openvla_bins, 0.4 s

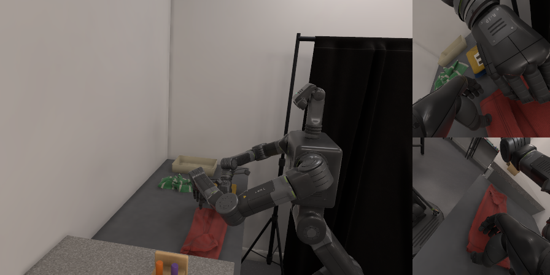R 98 354 1475, -5 96 26, -25 24 -94, 50, tips 15 14 124, 21 80 125, 4 80 125, -13 80 122, -27 82 109. L -23 342 1491, -6 96 26, -13 25 -96, 51, tips 15 -14 124, 21 -80 125, 4 -80 125, -13 -80 122, -27 -83 109. Base. Camera 760, 6 -96 -26

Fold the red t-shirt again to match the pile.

127 148 133 128 128 128 135 128 128 128 128 128 128 128 128 128 128 128 128 128 128 128 127 147 134 128 128 128 136 128 128 128 128 128 128 128 128 128 128 128 128 128 128 128 128 128 128
